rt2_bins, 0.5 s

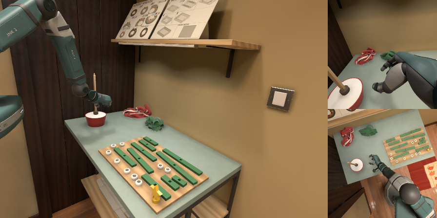R 456 434 182, -1 70 -71, 100 2 0, 28, tips 15 17 124, 15 76 125, 6 44 74. Base. Camera 413 -659 520, 35 88 -30, 93 -35 8

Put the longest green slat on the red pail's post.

0 105 151 50 128 128 142 181 128 128 128 128 128 128 128 128 128 128 128 128
